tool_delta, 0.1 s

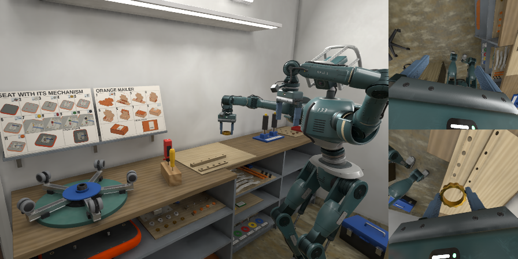R 213 402 1486, 1 100 1, -96 1 29, 57. L 389 206 971, 0 100 0, -24 0 97, 110. Base. Camera 1408, 0 25 97, 100 -1 0

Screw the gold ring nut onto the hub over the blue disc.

R512506466500500472490 L500500500 B500500500
